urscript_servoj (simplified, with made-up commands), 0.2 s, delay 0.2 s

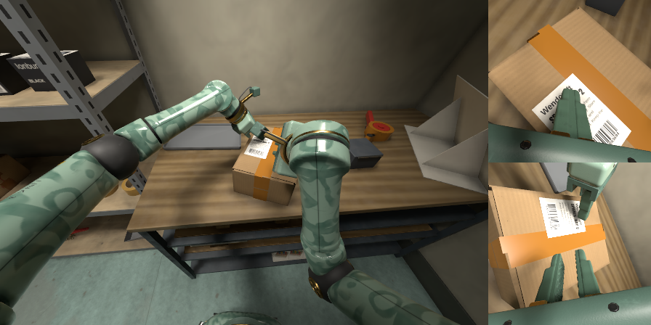R joints 36 -9 -28 130 43 -143 -5, 500 -71 210, 77 11 -63, 64 -19 75, 16. L joints 84 12 -70 60 111 -72 -12, 641 -34 151, 20 -64 -74, -95 -31 0, 0. Torso joints 320. Base. Head 3 45. Camera 155 4 498, 71 4 -71, 5 -100 0
right: servoj([0.6324, -0.1642, -0.4820, 2.2666, 0.7529, -2.4939, -0.0875])
right: rq_move(217)
left: servoj([1.4721, 0.2058, -1.2181, 1.0430, 1.9317, -1.2553, -0.2074])
left: rq_move(255)
set_torso([0.320])
set_base([0.000, 0.000, 0.0000])
set_head([0.0534, 0.7858])

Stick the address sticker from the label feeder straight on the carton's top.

right: servoj([0.6333, -0.1620, -0.4810, 2.2641, 0.7542, -2.4901, -0.0884])
left: servoj([1.4519, 0.1661, -1.2083, 0.9598, 1.9153, -1.2331, -0.2713])
set_base([0.000, 0.000, 0.0001])
